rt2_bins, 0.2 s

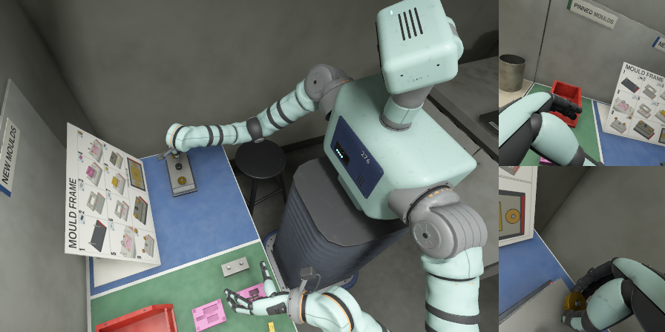R 523 -379 864, 0 2 -100, 18 -98 -2, 21, tips 13 21 105, 20 55 105, 5 55 105. L 438 165 1028, 21 -87 -44, -94 -30 15, 81, tips 13 10 103, 18 -89 104, 3 -89 105. Base. Camera 512 307 1682, -23 -54 -81, -94 34 4

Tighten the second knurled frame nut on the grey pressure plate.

0 128 128 128 127 129 57 236 128 128 128 128 128 128 128 128 128 128 128 128 128 128 128 0 128 128 128 128 128 128 128 128 128 128 128 128
